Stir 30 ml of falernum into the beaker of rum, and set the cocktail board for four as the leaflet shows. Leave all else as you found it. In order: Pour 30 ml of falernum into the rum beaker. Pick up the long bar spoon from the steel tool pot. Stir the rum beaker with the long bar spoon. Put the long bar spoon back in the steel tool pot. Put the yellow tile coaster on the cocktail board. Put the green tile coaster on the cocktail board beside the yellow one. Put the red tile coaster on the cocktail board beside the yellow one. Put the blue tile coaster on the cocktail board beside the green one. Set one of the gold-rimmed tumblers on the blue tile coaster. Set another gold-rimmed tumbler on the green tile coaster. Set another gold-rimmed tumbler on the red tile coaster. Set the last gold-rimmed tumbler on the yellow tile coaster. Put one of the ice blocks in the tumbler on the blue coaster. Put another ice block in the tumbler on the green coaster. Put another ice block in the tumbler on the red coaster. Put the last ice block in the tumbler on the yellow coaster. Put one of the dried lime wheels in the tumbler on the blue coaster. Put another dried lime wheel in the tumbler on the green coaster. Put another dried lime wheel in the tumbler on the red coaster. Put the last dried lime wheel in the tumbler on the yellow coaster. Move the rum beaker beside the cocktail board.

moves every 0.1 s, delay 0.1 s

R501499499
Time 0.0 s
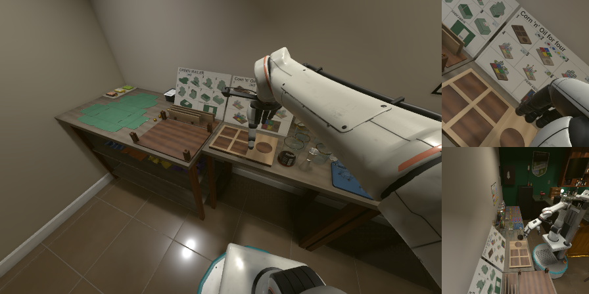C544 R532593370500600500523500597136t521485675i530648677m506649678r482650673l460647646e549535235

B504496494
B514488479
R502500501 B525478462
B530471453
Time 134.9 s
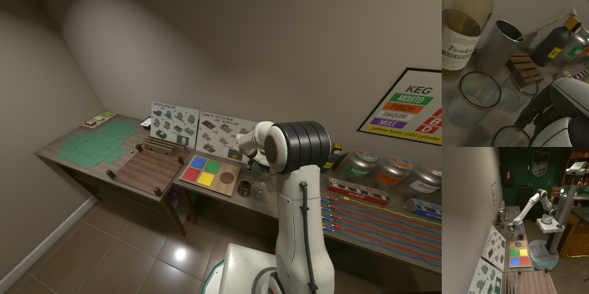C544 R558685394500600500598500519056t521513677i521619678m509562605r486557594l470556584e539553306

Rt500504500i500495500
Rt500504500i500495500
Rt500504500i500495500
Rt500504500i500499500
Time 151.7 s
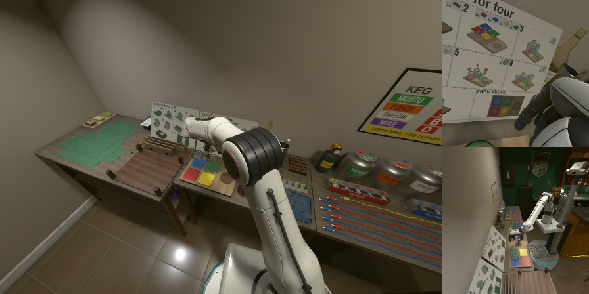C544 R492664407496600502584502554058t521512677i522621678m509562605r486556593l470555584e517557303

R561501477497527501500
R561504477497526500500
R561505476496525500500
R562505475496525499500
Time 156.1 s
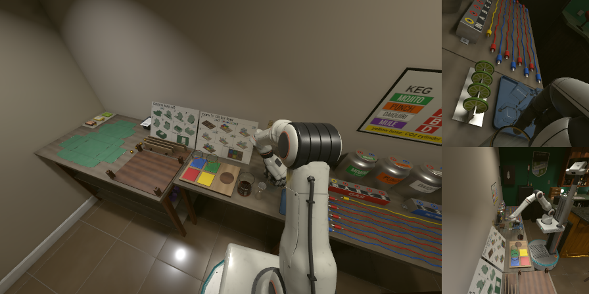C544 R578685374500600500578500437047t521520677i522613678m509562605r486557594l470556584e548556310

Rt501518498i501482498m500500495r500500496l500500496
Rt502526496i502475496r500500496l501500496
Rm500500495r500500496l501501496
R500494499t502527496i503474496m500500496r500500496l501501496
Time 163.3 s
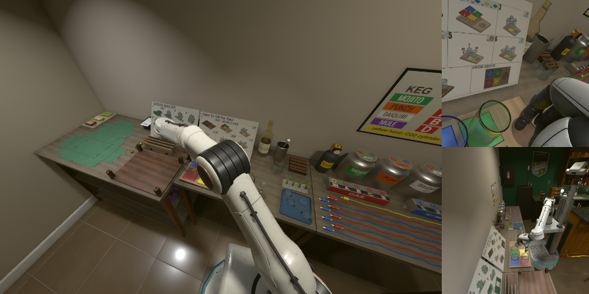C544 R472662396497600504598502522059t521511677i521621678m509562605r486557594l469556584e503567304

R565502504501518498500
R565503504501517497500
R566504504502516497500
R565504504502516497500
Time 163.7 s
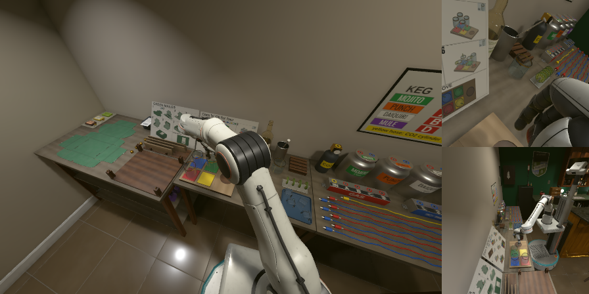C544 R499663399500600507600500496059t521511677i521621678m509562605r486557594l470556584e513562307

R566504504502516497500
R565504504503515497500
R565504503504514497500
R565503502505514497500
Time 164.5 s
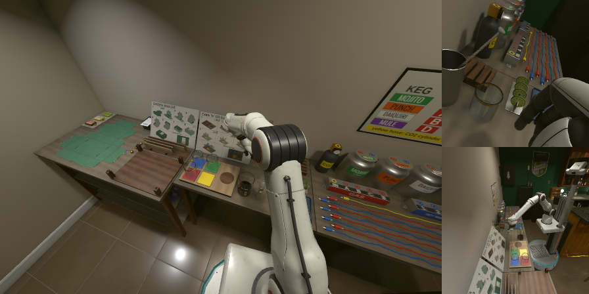C544 R556667404511598516589497455059t521511677i521621678m509562605r486557594l470556584e534560313

R564502502506511496500
R562502501506510496500
R556503501506508496500
R546502500506506497500
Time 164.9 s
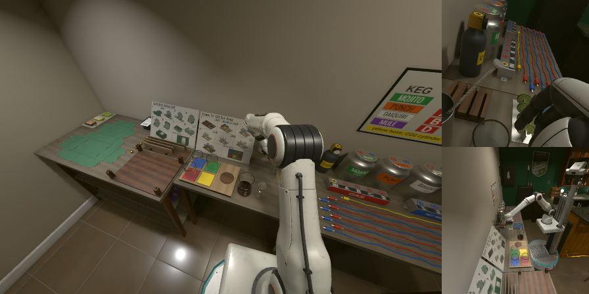C544 R583668406518596522581499441059t521511677i521621678m509562605r486557594l470556584e544561315

R530501500504504498500
R518499499502503498500
R507499499
R502499500
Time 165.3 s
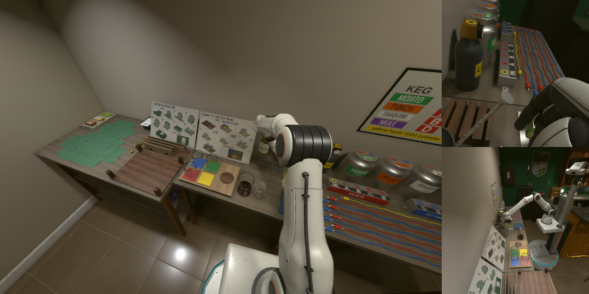C544 R595669406521594526577500437059t521511677i521621678m509562605r486557594l470556584e549562315

hold
hold
hold
hold
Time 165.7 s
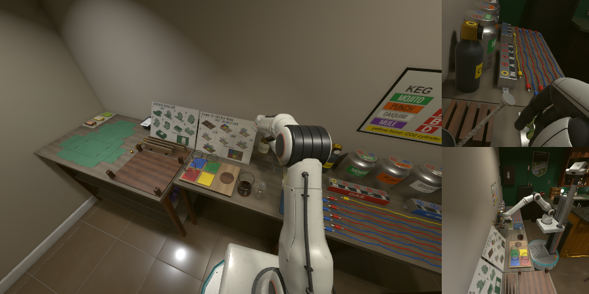C544 R595669406522594526577499437059t521511677i521621678m509562605r486557594l470556584e549562316

R499500498
hold
hold
hold
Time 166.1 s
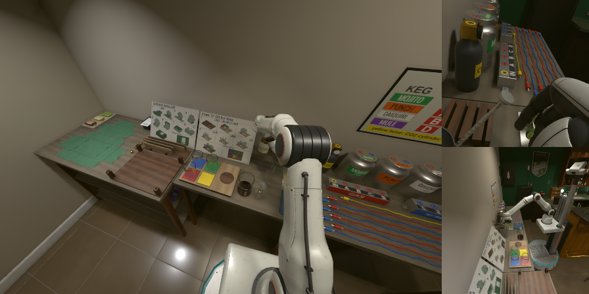C544 R595669406522594526577499437059t521511677i521621678m509562605r486557594l470556584e549562316

R500507500
R499517501
R499528502
R499532501
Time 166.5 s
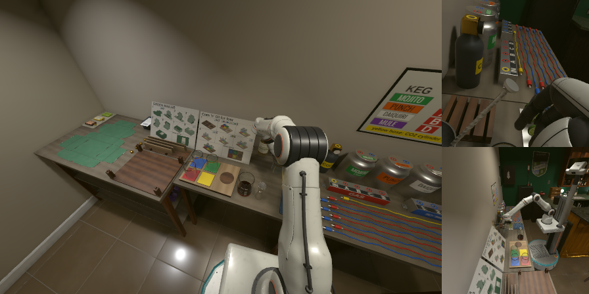C544 R594674407522594526577499437059t521511677i521621678m509562605r486557594l470556584e549564317

R500528500
R500518499
R501508499
hold
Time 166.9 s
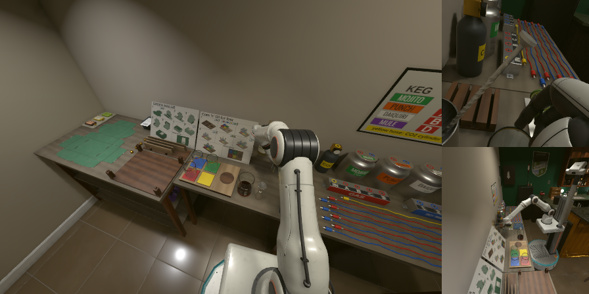C544 R594685407522594526577499436059t521511677i521621678m509562605r486557594l470556584e549570322

hold
hold
Rt500504500i500495500
hold
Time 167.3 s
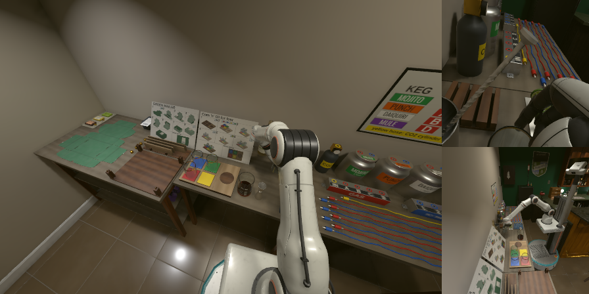C544 R594685407522594526577499437059t521511677i521621678m509562605r486557594l470556584e549570322

Rt500504500i500495500
Rt500504500i500495500
Rt500504500i500495500
Rt500504500i500495500
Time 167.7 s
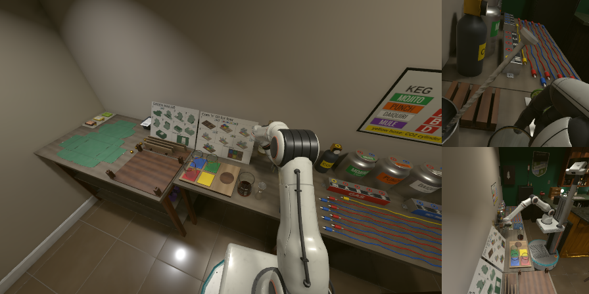C544 R594685407522594526577499437051t522516677i521615678m509562605r486557594l470556584e549570322

Rt500504500i500501500
Rt500504500
Ri500495500
Rt500512499i501484499m500500497r500501497l500500498
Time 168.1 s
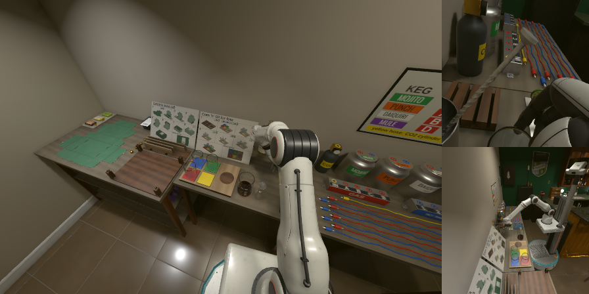C544 R594685407522594526577499437047t522520677i521615678m509562605r486557594l470556584e549570322

R500499498t501521497i502475497m500499495r500500496l501500496
Rt502525496i503475496r500500496l501501496
R500494499t502528495i503474495m500500495r500500496l501501496
R500485499m500500495r500500496l501501496
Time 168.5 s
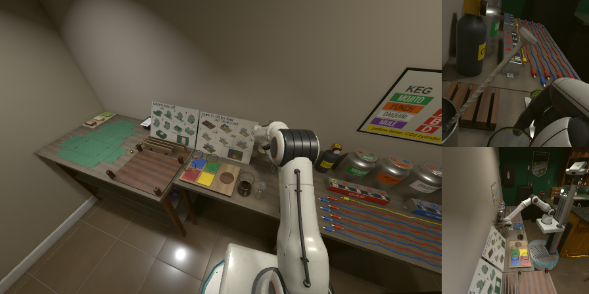C544 R594685407522594526577499437044t522521677i522611678m509561601r486557590l470556580e549570322

R496472498501499500500i502473495r500501496
R488461496501497500500t502526496m500500496r500501496l500501497
R473460494501494500500m500500496r500501496l500501497
R455470491500491500500
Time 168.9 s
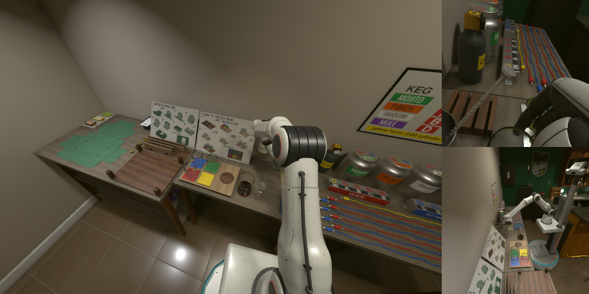C544 R590673406521594528579500439044t521521677i521611678m509562595r486558585l470557576e548564317

R442479488499489500500m500500496r499501496l500501497
R438485487499489500500
R438488487499488500500m500501497r499502497l500501498
R439490487499487500500
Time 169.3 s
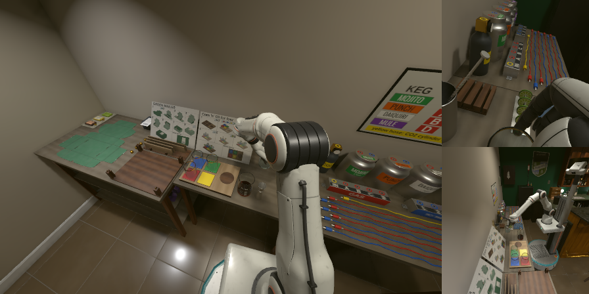C544 R565664401517594530588499453044t521521677i521611678m509562591r486559581l469559573e539554307

R439490487500486501500m500502499r500502499
R438491486500484501500
R438491486499483501500
R438491486499482501500
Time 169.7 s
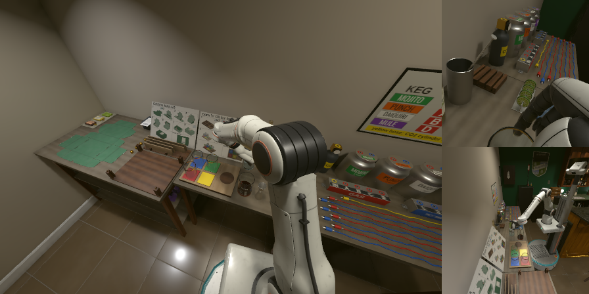C544 R538661396510594533597499474045t521521677i521611678m509564589r486560580l469559572e531549298

R438492486500481501500
R439493485500480501500
R440493486500480501500
R440494486500479501500
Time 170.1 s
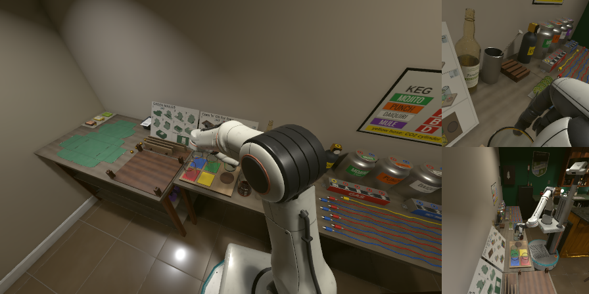C544 R511658390501594534600498502045t521521677i521611678m509564589r486560580l469559572e524545289

R439497487500478502500
R439502489500478502500
R448512492500481502500
R466526496500486502500
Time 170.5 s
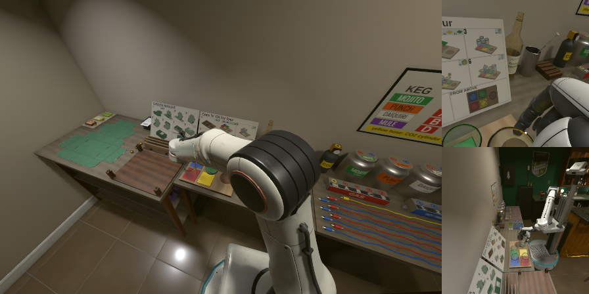C544 R484658385490594533594498534045t521521677i521611678m509564589r486560580l469559572e519544283

R484531498499491502500
R494525499
R500513500
R502505500
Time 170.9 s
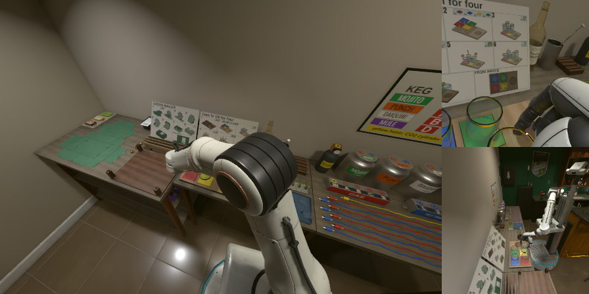C544 R477670383485594531590500543045t521521677i521611678m509564589r486560580l469559572e514547286

hold
R501498499
hold
R500501499
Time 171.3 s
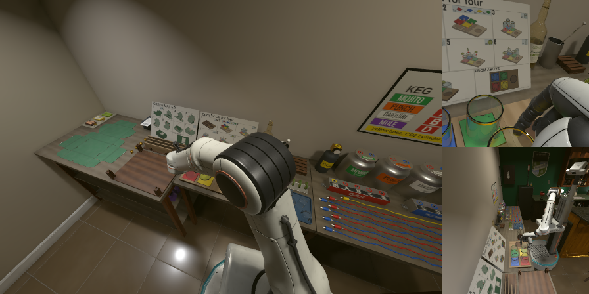C544 R477671384485594531590500543045t521521677i521611678m509564589r486560580l469559572e514548286

R501507500
R501513500
R501517500
R501516500
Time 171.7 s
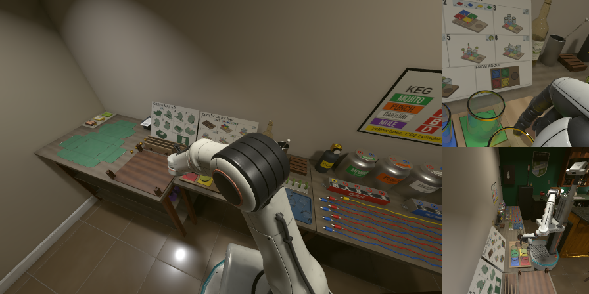C544 R477675384485594531590500543045t521521677i521611678m509564589r486560580l469559572e513549288

R501511500
R501506499
hold
hold
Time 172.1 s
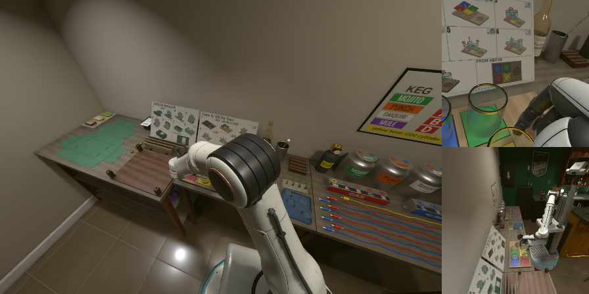C544 R477680384485594531590500543045t521521677i521611678m509564589r486560580l469559572e511551290

Rt501513499i501486499
Rt499500500i499500500
Rt500499500i500501500
Rt500499500i500502500
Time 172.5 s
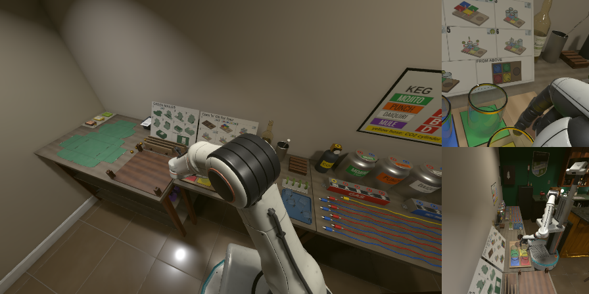C544 R477680384485594531590500543047t521519677i521612678m509564589r486560580l469559572e511551290

Rt500499500i500502500
Rt500498500i500502500
Rt500492500i500507500m500499506r500499502l501498504
Rt500492500i500507500m500499508r500497509l500498505
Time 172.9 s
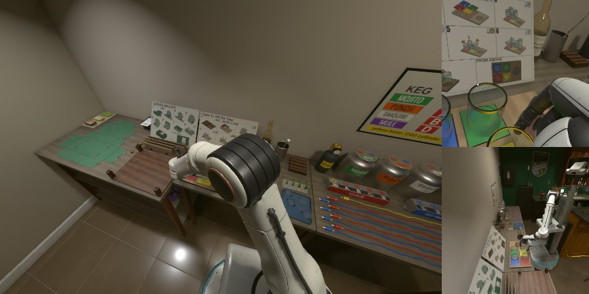C544 R477680384485594531590500543050t521517677i521614678m509564589r486560580l469559572e511551290

Rt500495500m500499508l501498509
Rm500500508r500499504l501499506
R501496499t500501500m500499508r500500503l500500504
R501489499r500500503l500500502
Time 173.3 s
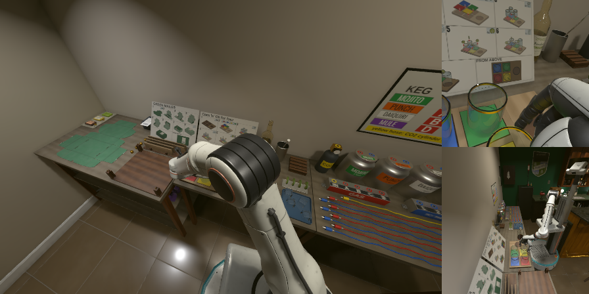C544 R477680384485594531590500543059t521511677i521621678m509563600r486558588l470556581e511551290

R501482499l500500503
R502475499m500500501r500500503
R502476499r500500503
R501481499l501499501
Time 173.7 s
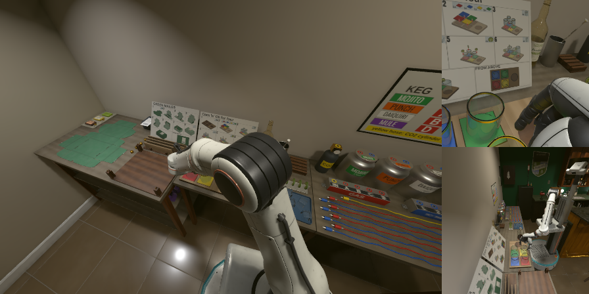C544 R477672384485594531590500543058t521512677i521621678m509562605r486557592l469556584e513549287

R500489499
hold
hold
hold
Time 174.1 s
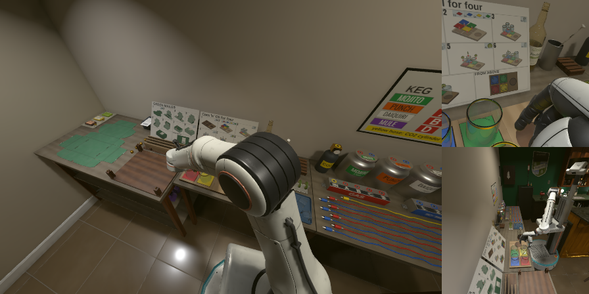C544 R477668384485594531590500543058t521512677i521621678m509562605r486557594l470555585e515547285

hold
hold
hold
R502499500
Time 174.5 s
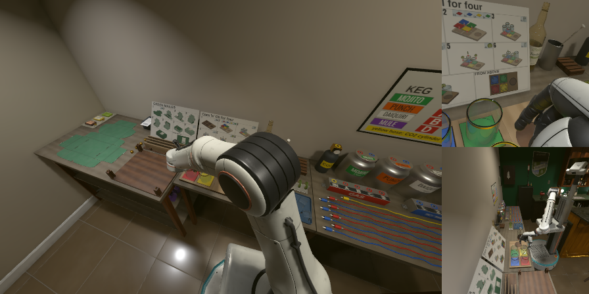C544 R477668384485594531590500543058t521512677i521621678m509562605r486557594l470555585e515547285

hold
hold
hold
B500503499
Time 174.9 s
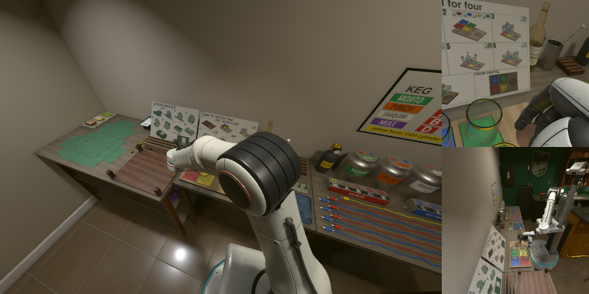C544 R477668384485594531590500543058t521512677i521621678m509562605r486557594l470555585e515547285

B499511498
B497522496
R499500499 B496534493
B495544491
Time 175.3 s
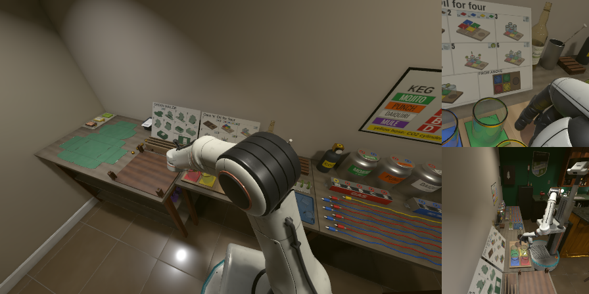C544 R477668384484594531590501543058t521512677i521621678m509562605r486557594l470555585e516547285

B495553490
B494559489
B493563488
B493564487
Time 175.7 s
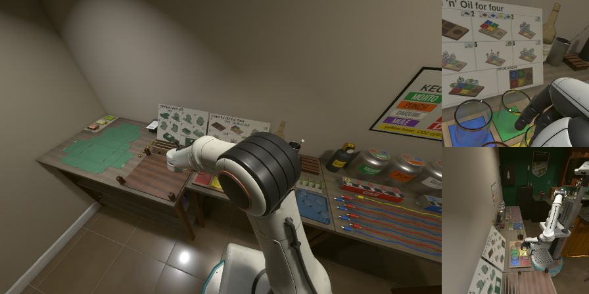C544 R477668384485594531590501543058t521512677i521621678m509562605r486557594l470555585e518547285

B494564487
B494561488
B494556489
B495550490
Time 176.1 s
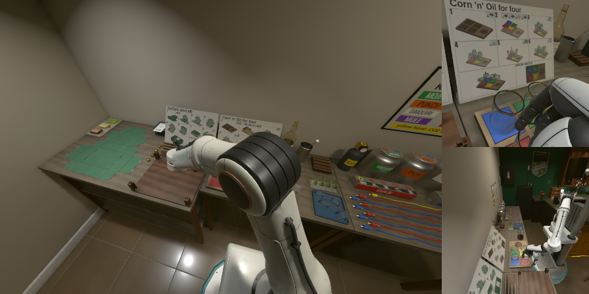C544 R477668384485594531590500543058t521512677i521621678m509562605r486557594l470555585e518547285

B496540492
B497530494
B498518497
B499507499
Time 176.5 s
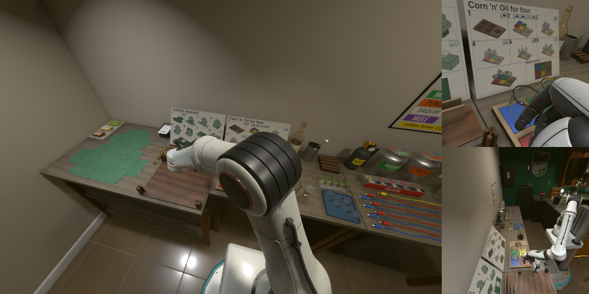C544 R478668384485594531590500543058t521512677i521621678m509562605r486557594l470555585e517547285

hold
hold
hold
R501499499
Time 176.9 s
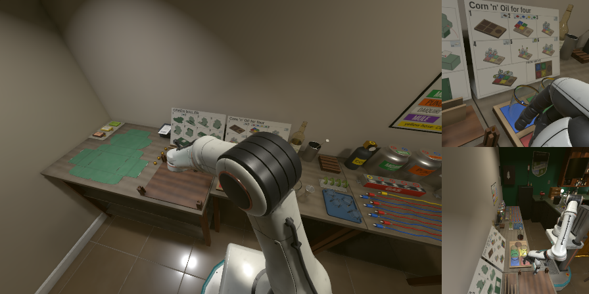C544 R478668384485594531590500543058t521512677i521621678m509562605r486557594l470555585e515547285

R510498497499502499500t500505500i500495500
R521498495498504499500t500511500i500490500
R535497493496506499500t500511500i500489500
R548496490495508498500t500510500i501489500
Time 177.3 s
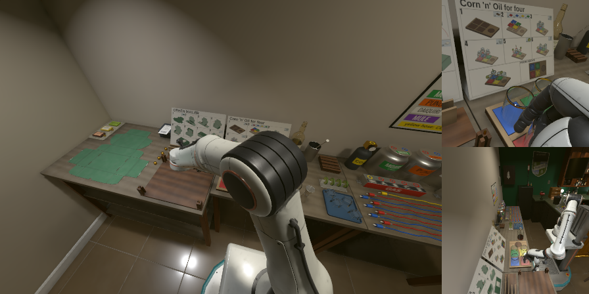C544 R484668383487595529592500540048t521519677i521614678m509562605r486557594l470555585e517546285

R557495488494510497500t500508500i501494500
R562494486494511497500t500502500i500495500
R564494486494512497500t500503500
R565494485494513498500t500502499i500495499
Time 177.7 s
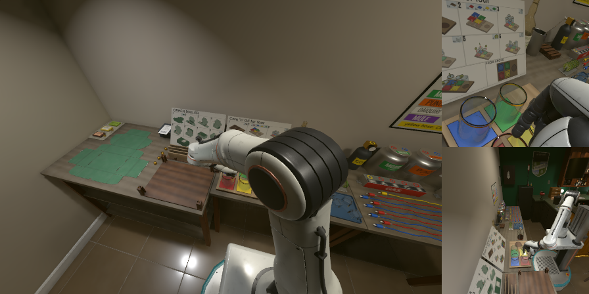C544 R509666378494597523597500526036t522526677i521605678m509562605r486557594l470555585e526542282

R564495485494513498500t500510498i501489498m500500497r500500497l500501497
R564495485494512498500t500501500i500500499m500500501r500500501l501500500
R564495485495513498500i500503501r500500501l500500501
R564494485495513498500i499506501
